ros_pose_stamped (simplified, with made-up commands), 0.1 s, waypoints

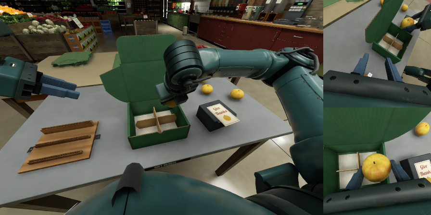R 408 -129 164, 54 -14 -83, 9 -97 23, 67. L 426 179 235, 32 -67 -67, -90 -43 0, 44. Base. Head -13 43. Camera 110 -18 415, 71 -16 -69, -22 -98 0
right_pose: {position: {x: 0.4084, y: -0.1295, z: 0.1640}, orientation: {x: 0.953, y: 0.076, z: 0.275, w: 0.097}}
right_gripper: {position: 0.0671}
left_pose: {position: {x: 0.4259, y: 0.1787, z: 0.2347}, orientation: {x: 0.772, y: -0.488, z: 0.344, w: 0.218}}
left_gripper: {position: 0.0441}
base: {forward: 0.0000, left: 0.0000, turn_left: 0.000}
head: {pan: -0.223, tilt: 0.755}

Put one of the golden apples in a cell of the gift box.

right_pose: {position: {x: 0.3886, y: -0.0576, z: 0.1501}, orientation: {x: 0.952, y: 0.150, z: 0.257, w: 0.068}}
right_gripper: {position: 0.0624}
left_pose: {position: {x: 0.4255, y: 0.1786, z: 0.2344}, orientation: {x: 0.772, y: -0.488, z: 0.344, w: 0.218}}
base: {forward: -0.0005, left: -0.0002, turn_left: 0.000}
head: {pan: -0.224, tilt: 0.748}
